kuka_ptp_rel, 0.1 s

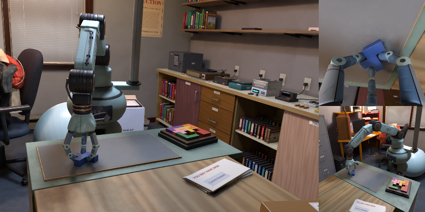R joints 7 57 63 1 53 0, 630 -79 35, 0 0 -100, 99 -12 1, 38, tips 0 -27 146, 23 13 146, -24 14 146. Torso joints 296. Base. Camera 1531 -70 438, -94 26 -24, 25 97 6

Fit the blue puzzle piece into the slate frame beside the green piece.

GRIP(29.7)
SET_thumb({thumb_x 0.0, thumb_y 2.1, thumb_z -0.1})
SET_index({index_x -3.0, index_y -1.5, index_z 0.5})
SET_middle({middle_x 2.1, middle_y -1.1, middle_z -0.1})
